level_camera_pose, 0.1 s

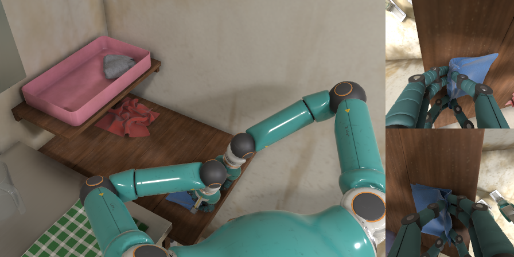R 88 998 804, -28 94 18, 83 33 -45, 2, tips 0 -17 145, 12 3 146, -12 1 147. L 41 999 729, -11 95 30, -84 -25 49, 0, tips 0 10 146, 12 -8 146, -12 -6 148. Base. Camera 1848, 1 68 73, 100 -2 0
R522749451472594518583533455002t500500500i500500500m500500500 L510750432489595530416475549000t500500500i500500500m500500500 B500500500

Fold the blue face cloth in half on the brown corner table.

R525750449475596515584529455000t500518492i500489494m500486493 L513751430492596528416478549000t500480490i500513494m500518491
